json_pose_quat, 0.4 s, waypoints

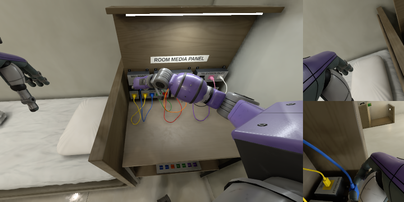R 602 -199 984, 64 -25 -73, 43 90 8, 4, tips 18 34 107, 18 59 109, 7 45 63, -10 43 55. L 468 153 1187, 0 0 -100, -100 0 0, 96, tips 15 12 123, 21 -106 124, 4 -106 125, -13 -107 122. Base. Head -27 46. Camera 131 -36 1376, 62 -31 -72, -45 -89 0
{"right": {"position": [0.602, -0.199, 0.984], "rotation": [0.363, 0.221, 0.904, -0.047], "gripper": 0.004, "thumb": [0.018, 0.034, 0.107], "index": [0.018, 0.059, 0.109], "middle": [0.007, 0.045, 0.063], "ring": [-0.010, 0.043, 0.055]}, "left": {"position": [0.468, 0.153, 1.187], "rotation": [0.000, -0.707, 0.707, -0.001], "gripper": 0.096, "thumb": [0.015, 0.012, 0.123], "index": [0.021, -0.106, 0.124], "middle": [0.004, -0.106, 0.125], "ring": [-0.013, -0.107, 0.122]}, "base": [0.000, 0.000, 0.000], "head": [-0.467, 0.799]}

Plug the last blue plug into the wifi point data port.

{"right": {"position": [0.629, -0.200, 0.995], "rotation": [0.361, 0.205, 0.909, -0.039], "gripper": 0.000, "thumb": [0.021, 0.059, 0.089], "index": [0.024, 0.033, 0.089], "ring": [-0.010, 0.042, 0.055]}}
